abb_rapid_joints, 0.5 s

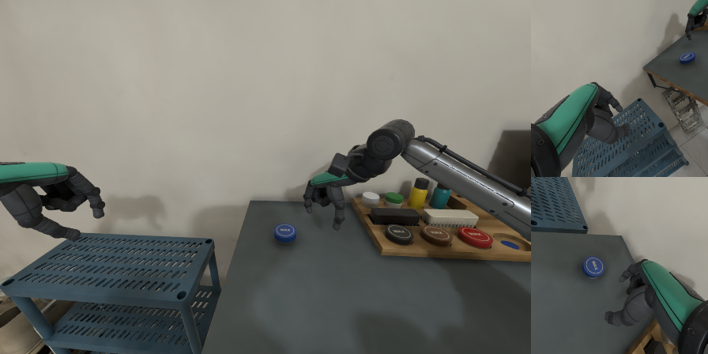R joints 91 36 -58 94 73 -79 11, 601 -75 72, -1 0 -100, 76 65 -1, 43, tips 15 7 125, 15 86 126, 7 43 74, -10 40 66, -22 39 59. L joints 90 112 -49 132 103 -55 19, 433 328 159, 23 -15 -96, -95 16 -25, 14, tips 15 -26 124, 15 -68 125, 6 -43 74, -10 -40 66, -21 -39 60. Torso joints 159. Base. Head 6 10. Camera 204 10 343, 91 10 -40, 10 -99 -2
T_ROB_R: MoveAbsJ [90.7,36.1,-57.7,93.5,73.1,-78.8,10.8], vmax, fine, tool0;
T_ROB_R: g_MoveTo 43.3;
T_ROB_R: Set_thumb [14.9,6.6,124.5];
T_ROB_R: Set_index [15.2,86.5,125.6];
T_ROB_R: Set_middle [6.5,43.4,73.9];
T_ROB_R: Set_ring [-9.8,40.3,65.8];
T_ROB_R: Set_little [-21.7,39.4,59.3];
T_ROB_L: MoveAbsJ [89.5,111.6,-49.3,132.4,103.5,-54.9,19.3], vmax, fine, tool0;
T_ROB_L: g_MoveTo 14.5;
T_ROB_L: Set_thumb [15.0,-26.1,124.3];
T_ROB_L: Set_index [15.2,-67.8,125.4];
T_ROB_L: Set_middle [6.4,-43.4,74.3];
T_ROB_L: Set_ring [-10.0,-40.2,65.9];
T_ROB_L: Set_little [-21.2,-38.9,59.6];
Set_torso [158.5];
Set_base [0.0,0.0,0.0];
Set_head [6.0,10.0];

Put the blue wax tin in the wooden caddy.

T_ROB_R: MoveAbsJ [92.5,26.2,-62.7,89.7,67.8,-76.7,17.6], vmax, fine, tool0;
T_ROB_R: Set_thumb [14.8,6.9,124.5];
T_ROB_R: Set_index [15.4,86.3,125.6];
T_ROB_R: Set_middle [6.6,43.5,73.6];
T_ROB_R: Set_little [-21.1,39.5,58.4];
T_ROB_L: MoveAbsJ [89.7,111.6,-49.2,132.3,103.6,-55.0,19.2], vmax, fine, tool0;
T_ROB_L: Set_thumb [15.0,-26.3,124.2];
T_ROB_L: Set_index [15.2,-68.0,125.2];
T_ROB_L: Set_middle [6.4,-43.5,74.5];
T_ROB_L: Set_ring [-10.0,-40.1,65.9];
T_ROB_L: Set_little [-20.9,-38.9,59.6];
